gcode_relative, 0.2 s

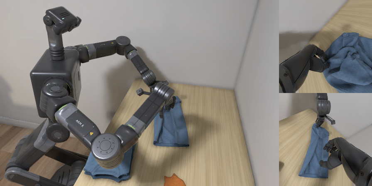R 503 -161 163, 3 8 -100, 38 92 9, 43, tips 15 18 125, 21 76 125, 4 76 125, -12 77 122, -27 79 109. L 539 171 27, 0 0 -100, -52 -85 0, 7, tips 15 -36 125, 21 -56 126, 4 -60 125, -13 -55 122, -27 -59 109. Base. Camera 300 -960 791, 9 84 -54, 99 -12 -1

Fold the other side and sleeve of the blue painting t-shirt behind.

T1 G91 G1 X0.0 Y0.0 Z0.0 A0.0 B0.0 C0.0 S43.0
T2 G91 G1 X-0.4 Y-0.5 Z0.1 A0.0 B0.0 C0.0 S0.0
T2 M100 (thumb) -0.1 -4.0 0.0
T2 M100 (index) 0.0 4.1 0.1
T2 M100 (middle) 0.0 3.3 0.0
T2 M100 (ring) 0.0 3.8 0.1
T2 M100 (little) -0.1 2.6 0.0
